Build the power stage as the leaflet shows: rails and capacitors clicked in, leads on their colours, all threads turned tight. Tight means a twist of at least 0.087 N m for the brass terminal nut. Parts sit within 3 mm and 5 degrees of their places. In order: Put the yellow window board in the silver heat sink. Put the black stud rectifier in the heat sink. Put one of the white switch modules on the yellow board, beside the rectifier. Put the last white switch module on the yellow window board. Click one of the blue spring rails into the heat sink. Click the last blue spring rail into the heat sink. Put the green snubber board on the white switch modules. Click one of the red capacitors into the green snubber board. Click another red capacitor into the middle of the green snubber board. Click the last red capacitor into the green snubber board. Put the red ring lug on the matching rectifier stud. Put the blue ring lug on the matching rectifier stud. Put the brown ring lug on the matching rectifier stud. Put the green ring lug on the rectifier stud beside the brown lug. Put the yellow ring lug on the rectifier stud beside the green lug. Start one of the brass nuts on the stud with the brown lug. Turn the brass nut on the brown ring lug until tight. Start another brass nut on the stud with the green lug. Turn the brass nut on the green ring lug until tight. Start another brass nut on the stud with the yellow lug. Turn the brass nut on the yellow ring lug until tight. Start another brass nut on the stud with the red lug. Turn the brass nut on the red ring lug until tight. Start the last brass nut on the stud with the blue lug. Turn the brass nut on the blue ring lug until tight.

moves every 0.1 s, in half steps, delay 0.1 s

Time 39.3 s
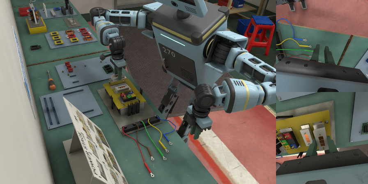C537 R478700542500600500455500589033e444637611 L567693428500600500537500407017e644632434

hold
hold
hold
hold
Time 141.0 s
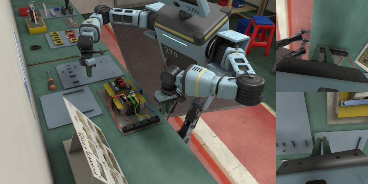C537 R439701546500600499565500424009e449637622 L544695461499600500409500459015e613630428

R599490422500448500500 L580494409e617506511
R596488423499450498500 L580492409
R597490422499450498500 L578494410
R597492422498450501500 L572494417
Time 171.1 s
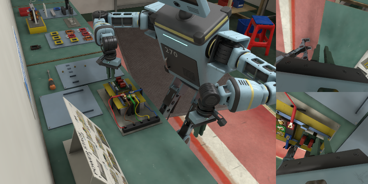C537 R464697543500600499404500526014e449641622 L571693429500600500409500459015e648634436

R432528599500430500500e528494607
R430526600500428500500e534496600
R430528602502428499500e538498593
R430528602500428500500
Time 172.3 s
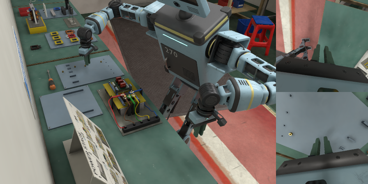C537 R419715608500600500475500403014e469639663 L571693429500600500409500459015e648634436

R480508528501478502500
R493502509
hold
hold
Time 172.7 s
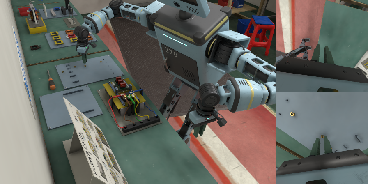C537 R415717614500600500488500401014e470639664 L571693429500600500409500459015e648634436

hold
hold
R500514500500496500504
R500528500500492500500
R497534499
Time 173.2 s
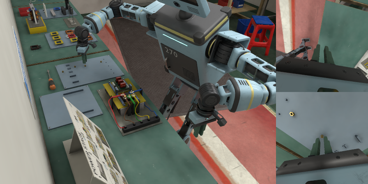C537 R415720614500600500491500400018e469639663 L571693429500600500409500459015e648634436

R499528498500496500500
R500516500
hold
hold
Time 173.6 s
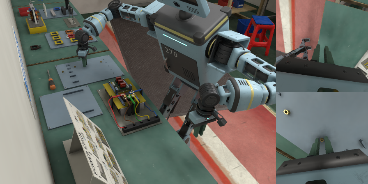C537 R415724614500600500493500400018e468640662 L571693429500600500409500459015e648634436

hold
R500500500500500500482
hold
hold
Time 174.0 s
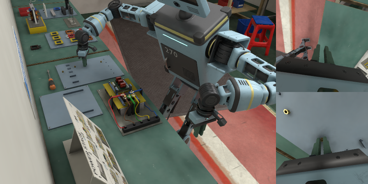C537 R415724614500600500493500400009e468640662 L571693429500600500409500459015e648634436

hold
R502490499
R501472497
R509458484500494500500
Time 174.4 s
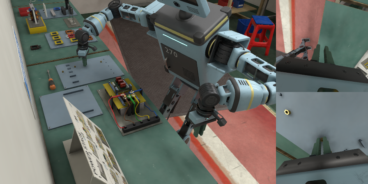C537 R415721613500600500493500400009e469640663 L571693429500600500409500459015e648634436

R522454462500484500500
R537460438500472500500
R552468413499460498500
R560474400499454498500e471500466
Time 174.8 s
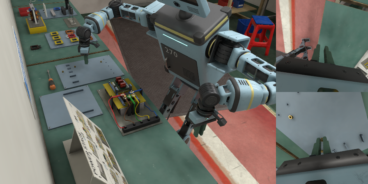C537 R425711598500600500518500402009e468639661 L571693429500600500409500459015e648634436

R560476395500454500500e465496457
R562474395500454500500e461500446
R564476396499454498500
R563476397499454498500
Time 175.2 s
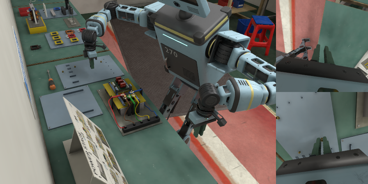C537 R436706577500600500547500412009e459639650 L571693429500600500409500459015e648634435

R565476398500454500500
R566476400500454500500
R568474401498452501500
R572476404497454499500e472494406
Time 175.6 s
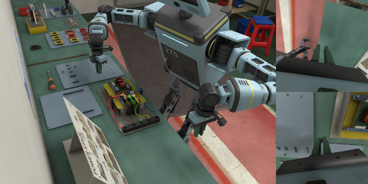C537 R453700552499600500578500437009e451640632 L571693429500600500409500459015e648634436

R577476406499454498500e477490400
R579474408500454500500e483492394
R581476411500454500500e490494391
R582476415498454501500e498492394
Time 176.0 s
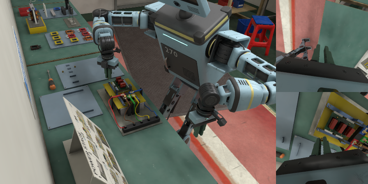C537 R468696535499600500593501464009e447638609 L571693429500600500409500459015e648633436

R584474414498454501500e507490389
R586476416500454500500e514488386
R584480421500456500500e523490392
R570500434499464498500e524500413
